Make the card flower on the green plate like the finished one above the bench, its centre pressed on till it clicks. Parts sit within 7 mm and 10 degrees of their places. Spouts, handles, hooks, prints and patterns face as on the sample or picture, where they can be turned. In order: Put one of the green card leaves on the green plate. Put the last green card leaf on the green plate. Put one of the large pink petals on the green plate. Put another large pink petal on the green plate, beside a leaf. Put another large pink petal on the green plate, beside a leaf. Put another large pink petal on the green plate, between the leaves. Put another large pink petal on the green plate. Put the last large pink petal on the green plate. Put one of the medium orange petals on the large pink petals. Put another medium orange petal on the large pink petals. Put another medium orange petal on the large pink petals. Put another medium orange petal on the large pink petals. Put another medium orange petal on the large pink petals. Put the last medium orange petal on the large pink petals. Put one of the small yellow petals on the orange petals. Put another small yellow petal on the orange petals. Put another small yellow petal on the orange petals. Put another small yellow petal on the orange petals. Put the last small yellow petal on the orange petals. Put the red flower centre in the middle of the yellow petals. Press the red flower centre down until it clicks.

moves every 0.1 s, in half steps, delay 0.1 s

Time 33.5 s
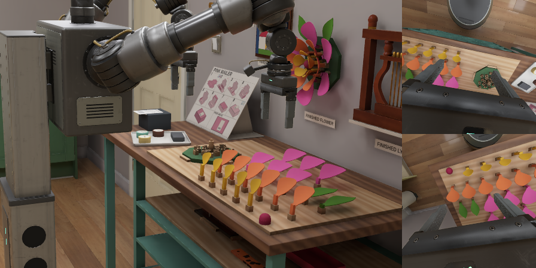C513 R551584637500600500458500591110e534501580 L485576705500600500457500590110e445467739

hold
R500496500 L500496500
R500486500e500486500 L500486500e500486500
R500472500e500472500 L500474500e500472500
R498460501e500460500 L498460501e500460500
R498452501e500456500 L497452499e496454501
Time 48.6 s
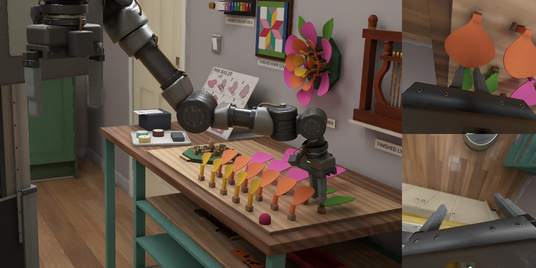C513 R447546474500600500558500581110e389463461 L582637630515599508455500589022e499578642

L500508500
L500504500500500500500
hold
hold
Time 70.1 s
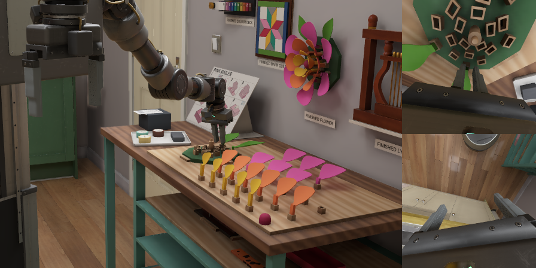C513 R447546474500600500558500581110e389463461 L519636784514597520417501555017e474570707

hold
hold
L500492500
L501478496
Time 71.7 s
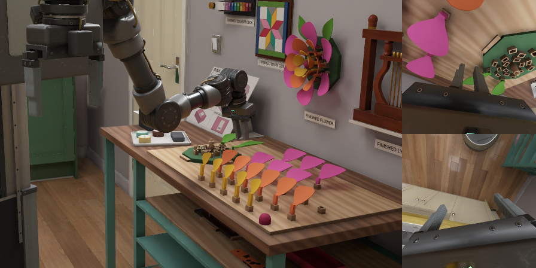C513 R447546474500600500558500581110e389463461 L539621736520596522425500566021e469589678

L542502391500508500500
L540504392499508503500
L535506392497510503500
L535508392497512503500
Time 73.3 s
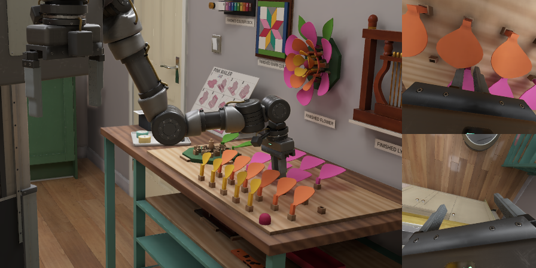C513 R447546474500600500558500581110e389463461 L560635668513599504456502590021e477591655

L500498500500500500500
hold
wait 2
L501508502
L503518503501502502500
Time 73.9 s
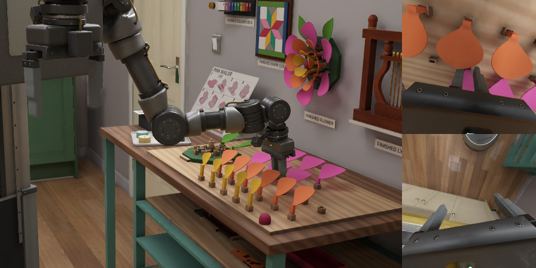C513 R447546474500600500558500581110e389463461 L561635668513599504456502590021e477591655

L503520503
L503516501502500499496
L500512500
L500508500500500500500
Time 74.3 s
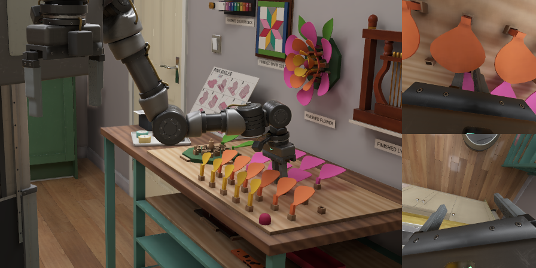C513 R447546474500600500558500581110e389463461 L561639668512599505456501590021e478591655

hold
L500500500500500500496
hold
L500500500500500500497
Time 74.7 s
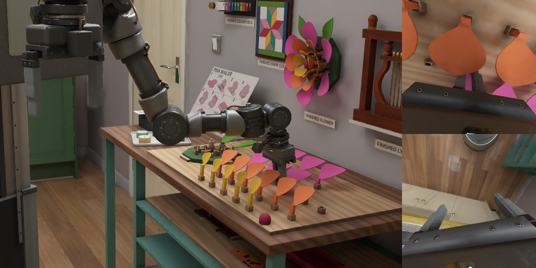C513 R447546474500600500558500581110e389463461 L561640668512599505456501590013e478591655

hold
L500498500500500500497
L500498500500500500497
hold
L500500500500500500497
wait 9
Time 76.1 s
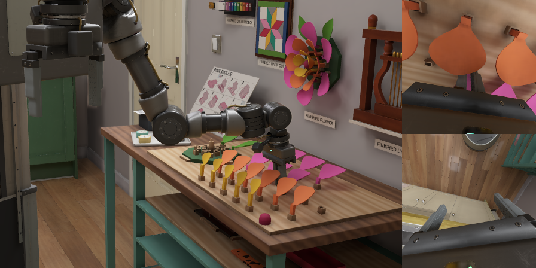C513 R447546474500600500558500581110e389463461 L561639668512599505456501590010e478591655

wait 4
L501490502
L501478502
L503462501
L501456504500502500500
L501458508502512493500
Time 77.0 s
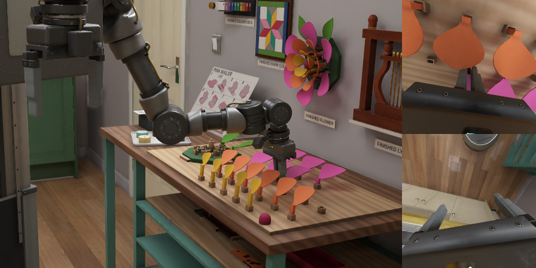C513 R447546474500600500558500581110e389463461 L562634668512599505456501590009e479590656

L498466513506524487500
L493472522507532485500
L489472534505534483500
L482474545505534483500
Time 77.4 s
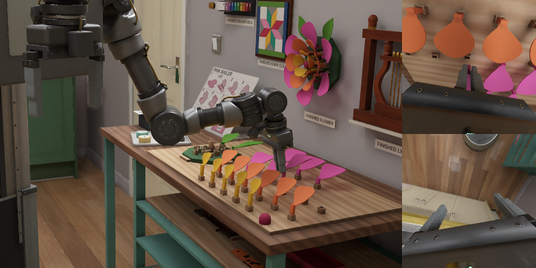C513 R447546474500600500558500581110e389463461 L561627672521598505473501596009e474593655

L477474553505534485500
L473474561503534486500
L469474568504536488500
L467476574505536490500
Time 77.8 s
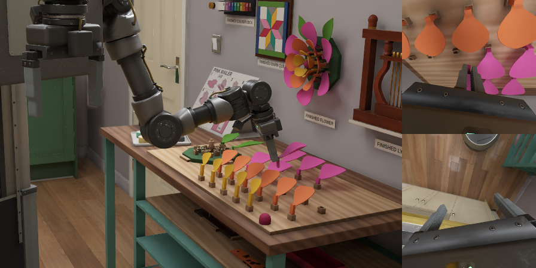C513 R447546474500600500558500581110e389463461 L556621684533594500498501600009e473593648

L465478579504536492500
L462482584504536494500
L461484586506536498500e555470523
L462488588508534504500e546474545
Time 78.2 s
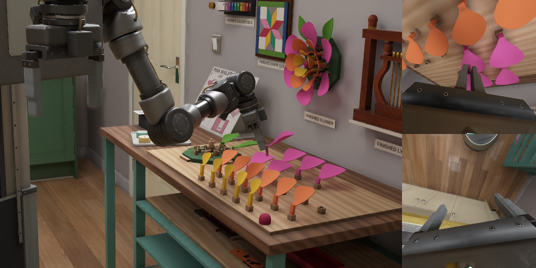C513 R447546474500600500558500581110e389463461 L548617700538592494523497597009e483588646

L462490588508534505500e534478564
L462492584509534507500
L463494579510534509500
L461496576510536509500
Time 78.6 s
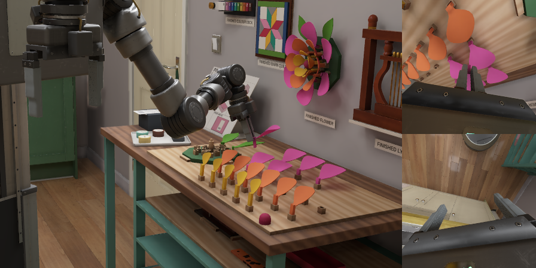C513 R447546475500600500558500581110e389463461 L541616717532594490547493588009e488584660

L459498574507536508500
L461500567506536506500
L458500562504538505500
L456500556501538504500
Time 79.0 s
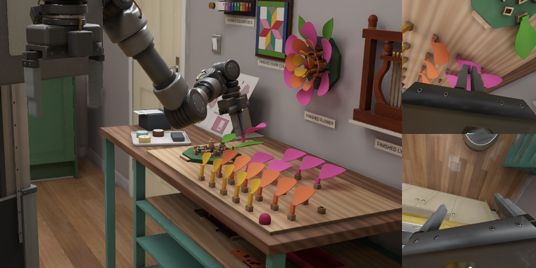C513 R447546474500600500558500581110e389463461 L532616732524596488569492572009e489581673

L455500552499538504500
L458502549499538504500e482488557
L457504545499540504500e465496555
L458506543499540503500e455500552
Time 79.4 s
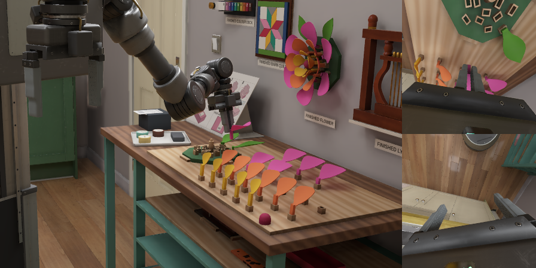C513 R447546474500600500558500581110e389463461 L523616743517597481586494551009e485578685

L459510540499540503500e459496551
L462516535499540504500e469492545
L465520532500540506500
L470528528502538506500
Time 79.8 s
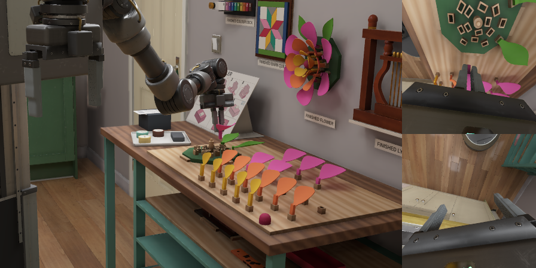C513 R447546474500600500558500581110e389463461 L515619751508597476597497524009e478576695

L472534523504538505500
L480538516505532502500
L489536510504526501500
L495530504504516501500
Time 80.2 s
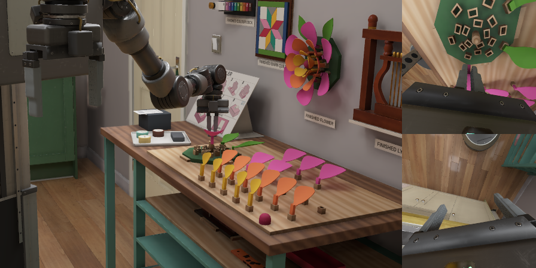C513 R447546475500600500558500581110e389463461 L510626755500597477600500499009e475576699

L499520503504508501500
L498512501
hold
hold
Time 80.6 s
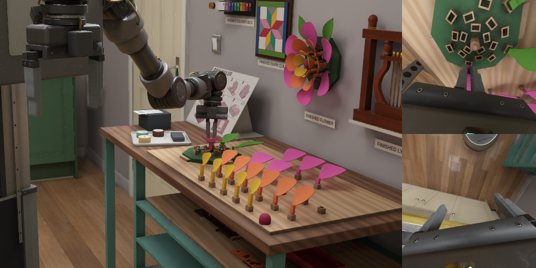C513 R447546474500600500558500581110e389463461 L510630756498598480600500494009e474576699

hold
hold
L499506498497500499500
L499514498
L499522498
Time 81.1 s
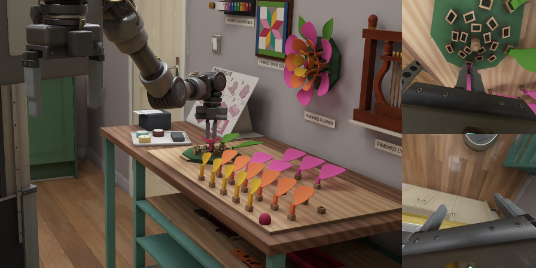C513 R447546474500600500558500581110e389463461 L510631755499598478600500494009e474576699

L500526500
L500526500
L500522500
hold
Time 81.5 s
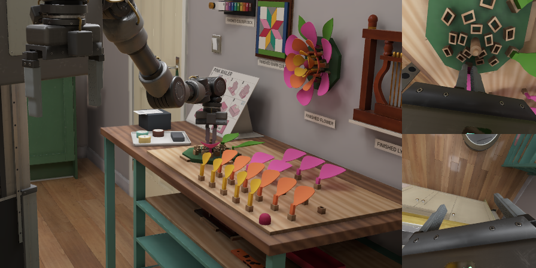C513 R447546474500600500558500581110e389463461 L510636755499598478600500494009e473576700

hold
L500504500
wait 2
L500500500
hold
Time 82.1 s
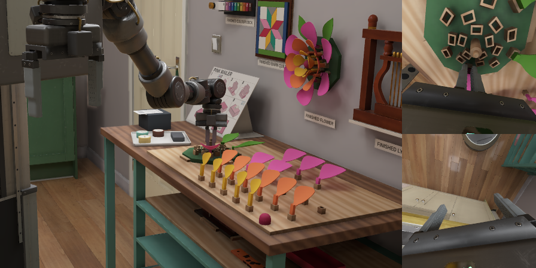C513 R447546474500600500558500581110e389463461 L510636755499598478600500494009e473576700

hold
hold
L500500500500500500508
hold
hold
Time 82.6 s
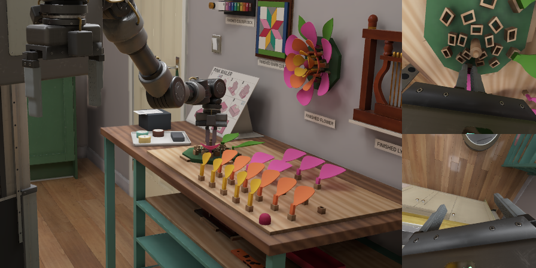C513 R447546474500600500558500581110e389463461 L510636755499598478600500494015e473576700

hold
hold
hold
L499484504
L500468506500498500500
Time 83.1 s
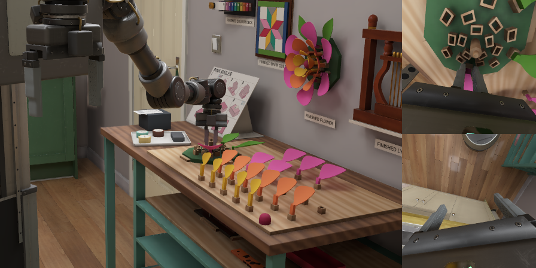C513 R447546474500600500558500581110e389463461 L510635755499598478600500494017e473576700

L501462504497486499500
L502468495495474498504
L505470485494466496500
L508472476496462495500
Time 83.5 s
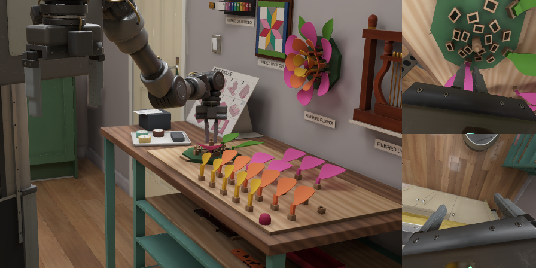C513 R447546475500600500558500581110e389463461 L510628755504597476600498510021e475576698

L510474469495460493500
L510476462495460491500
L510480456497460491500
L513482453499460492500
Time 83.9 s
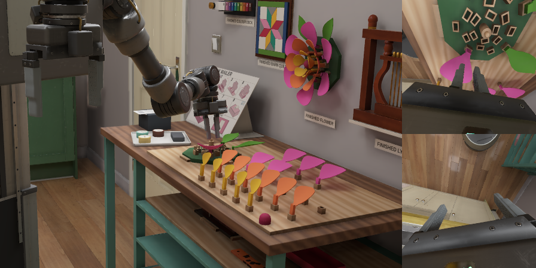C513 R447546474500600500558500581110e389463461 L512623748517596477592493538021e478581688

L513482448499460492500
L514482444499460492500
L514484440499462492500
L516484437499462492500
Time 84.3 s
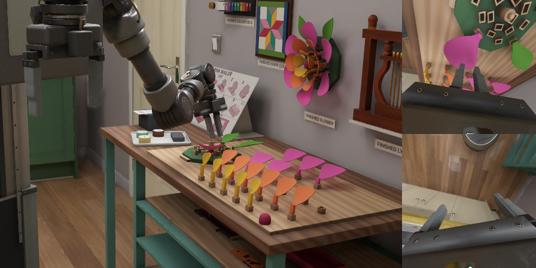C513 R447546474500600500558500581110e389463461 L515619736528594483577488562021e479586673

L518486432499462492500
L518486426497460492500
L520486420498462494500
L521486418497462497500
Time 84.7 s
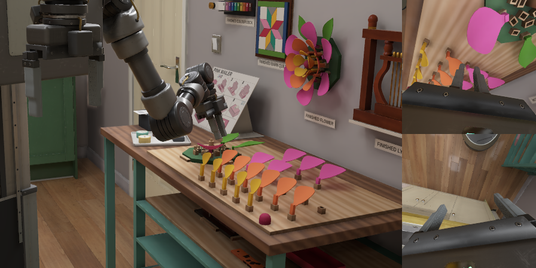C513 R447546474500600500558500581110e389463461 L519616721537593492556485581021e478591655

L525490417497462497500
L528492418495464498500
L532496423493464498500
L534498428493464498500
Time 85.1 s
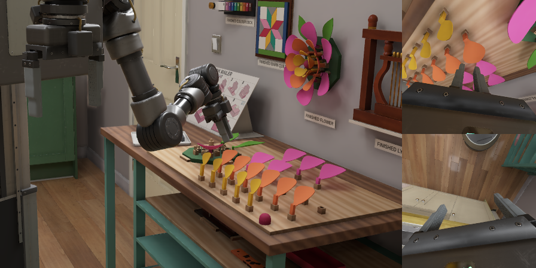C513 R447546474500600500558500581110e389463461 L525614704539592500532487594021e469595642

L537504438491466499500
L543506448491466499500
L548510461492466501500
L547516472492466501500
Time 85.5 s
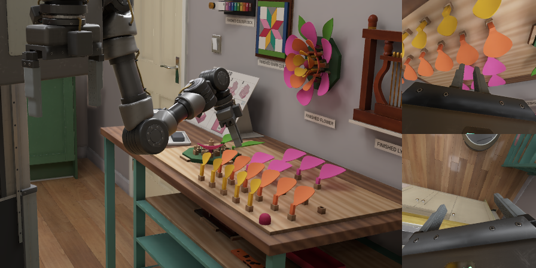C513 R447546474500600500558500581110e389463461 L533615693538592505508491599021e461597642

L547522483491466503500
L545528490489466506500
L543534495490466508500
L540540498491466510500
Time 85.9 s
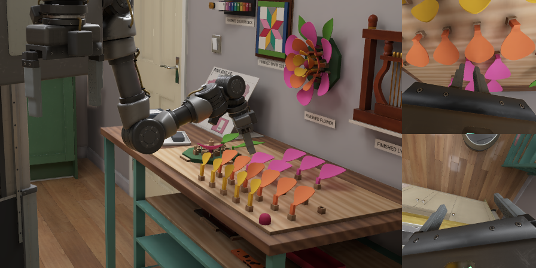C513 R447546474500600500558500581110e389463461 L543621690533594507484498599021e461597652

L532546501491466512500
L525548504492468513500
L515546505492474513500
L510540505494480513500
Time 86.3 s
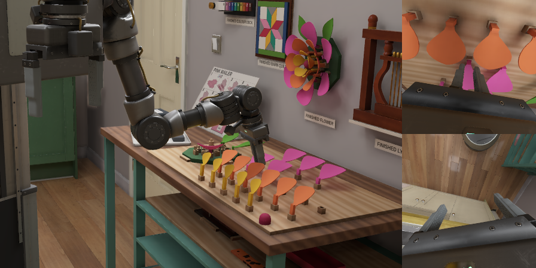C513 R447546474500600500558500581110e389463461 L548631690522597508463500593021e466595659

L505530502495488508500
L502520499496494506500
hold
hold
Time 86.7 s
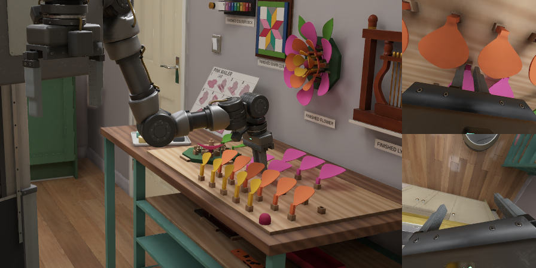C513 R447546474500600500558500581110e389463461 L549636691517598507457501590021e468594660

hold
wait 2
L503508501
L503516503
L503518503
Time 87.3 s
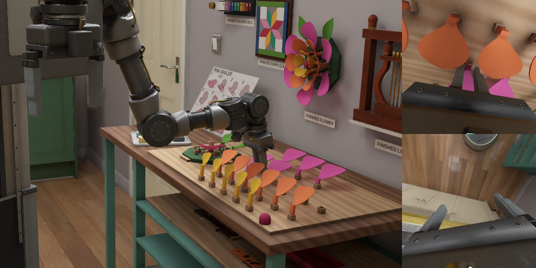C513 R447546474500600500558500581110e389463461 L549637691517598507457501590021e469594660

L503516501500500500496
L503510501
L501504502500500500496
L500502500
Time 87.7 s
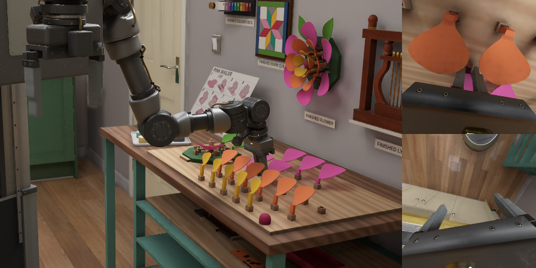C513 R447546474500600500558500581110e389463461 L550640691517598507457501590014e469594659

L500500500502500499496
L500500500
hold
hold
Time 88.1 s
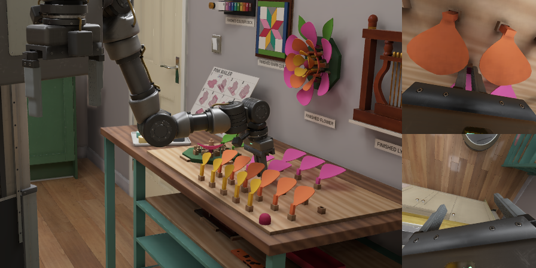C513 R447546474500600500558500581110e389463461 L550640691517598507457501590012e469594660

L500500500500500500497
hold
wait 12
L500490500
L500478500
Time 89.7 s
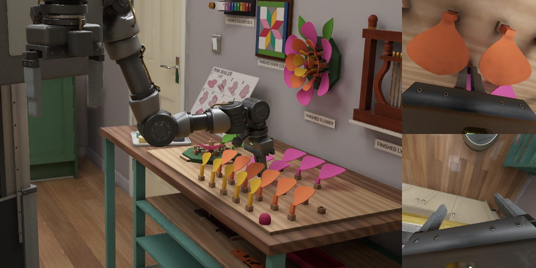C513 R447546474500600500558500581110e389463461 L550639691517598507457501590010e469594660

L503462501
L503454503
L500450511502510493500
L494448524505520485500
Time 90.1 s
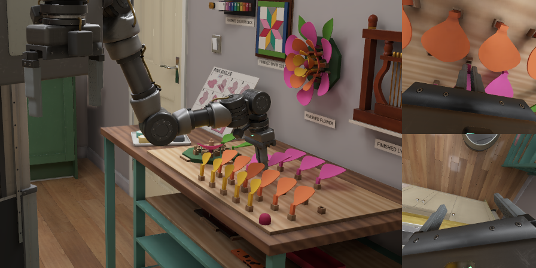C513 R447546474500600500558500581110e389463461 L550630692519598507459501591010e469594661

L481450543508528480500
L469452560508530482500
L458458577507532485500
L453466587507532489500
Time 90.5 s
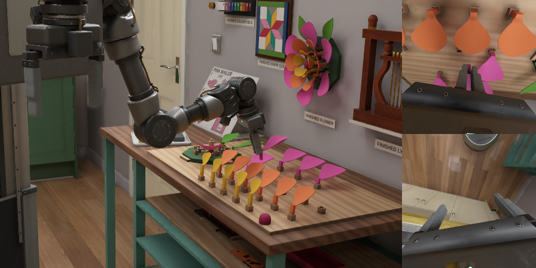C513 R447546474500600500558500581110e389463461 L545620704533594507479500598010e469595655

L450474592506534494500
L454480595505536496500
L457486598503536501500
L459492600504536505500
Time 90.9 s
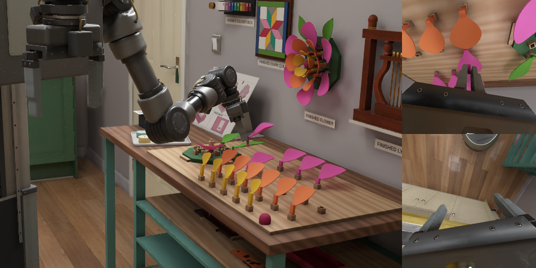C513 R447546474500600500558500581110e389463461 L535616723537593501504498600010e479590658

L461500603505536507500
L463506603503536508500
L465512604501534508500
L468518601499532509500
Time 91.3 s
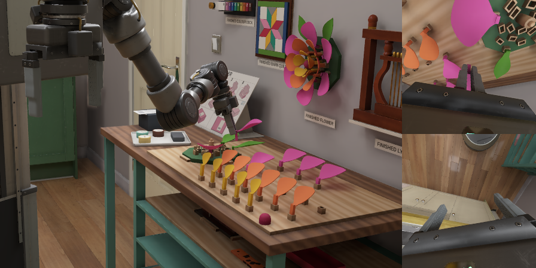C513 R447546474500600500558500581110e389463461 L527617744532595493530497595010e483583677

L473530590502532510500
L478538574502530510500
L482542551503524508500
L490540531502520506500
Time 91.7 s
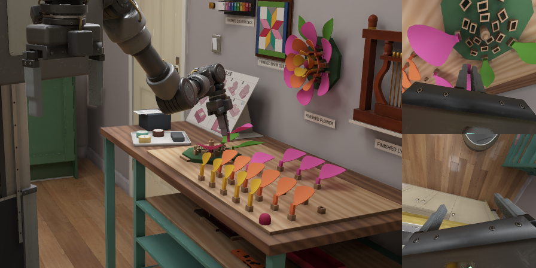C513 R447546475500600500558500581110e389463461 L523625760524596487549500587010e479575695

L494532513501514504500
L498522505
hold
L500504500502500499500
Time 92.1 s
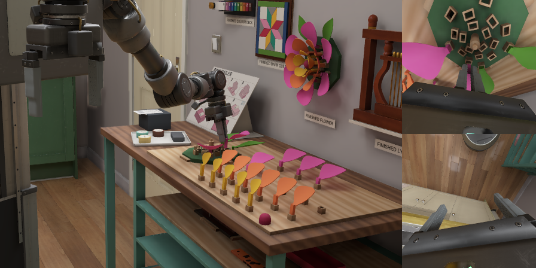C513 R447546474500600500558500581110e389463461 L522630761521597486555500584010e478574699

hold
hold
hold
L499506498
L497514499501502502500
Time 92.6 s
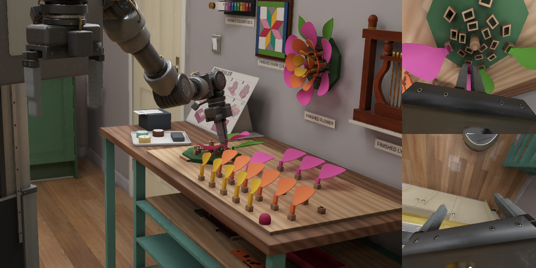C513 R447546474500600500558500581110e389463461 L522630761521597487555500584010e478574699

L497522499
L500526500
L500526500
L500522500
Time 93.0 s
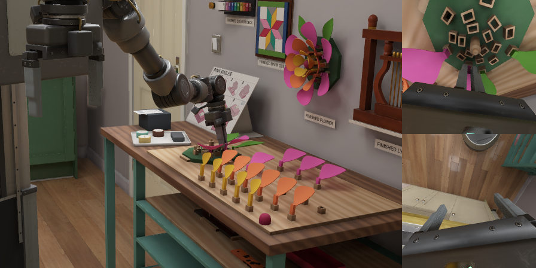C513 R447546474500600500558500581110e389463461 L522635761520597487556500583010e477574700

L500514500
L500508500
hold
hold
hold
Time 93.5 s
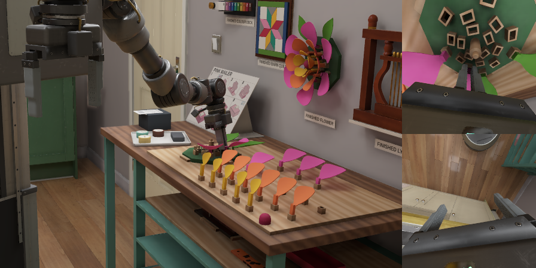C513 R447546474500600500558500581110e389463461 L522636761521597487556500583010e476574700

L500504500500500500507
hold
hold
hold
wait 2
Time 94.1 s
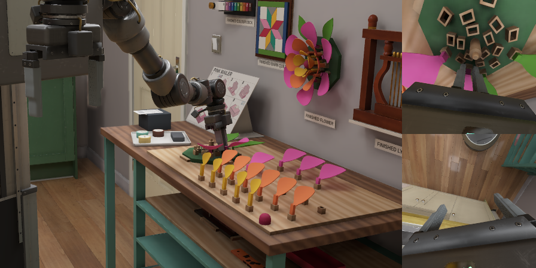C513 R447546475500600500558500581110e389463461 L522637761521597486556500583017e476574700

hold
hold
L496482501
L492464503500498500500
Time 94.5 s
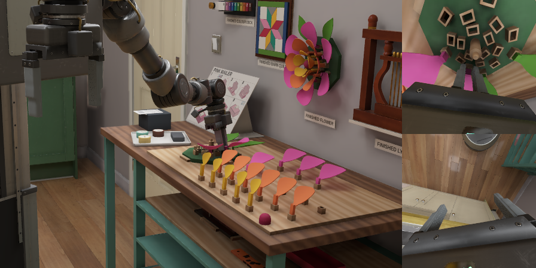C513 R447546474500600500558500581110e389463461 L522637761520597487556500583017e476574700

L493448498499488496500
L495442487498478494505
L505440462498468494500
L516444439497464492500
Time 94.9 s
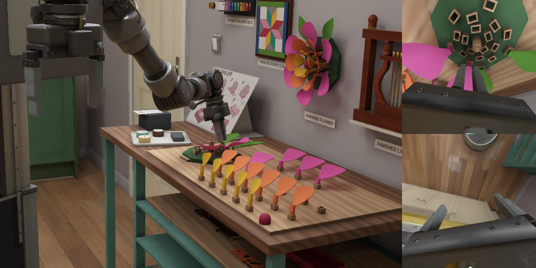C513 R447546475500600500558500581110e389463461 L520626760524596488547499589017e479578693

L527454416499460492500
L534468405500460494500
L539486401499460498500
L538498405498460501500
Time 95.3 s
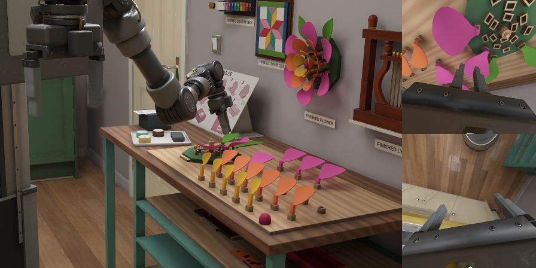C513 R447546474500600500558500581110e389463461 L526617743531595497520497598022e481586673

L536514412498460501500
L534524422499462503500
L527534428498462505500
L524542436496462506500
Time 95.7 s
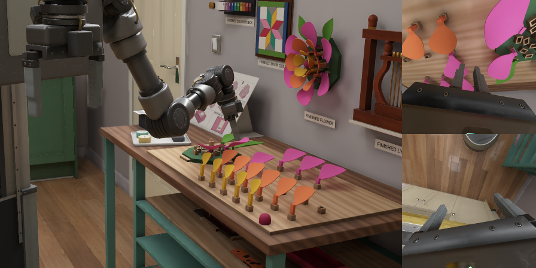C513 R447546474500600500558500581110e389463461 L533620725529596505492498600022e472592663

L516550445495462508500
L514552457495464510500
L509548471495470510500
L507540485495476510500
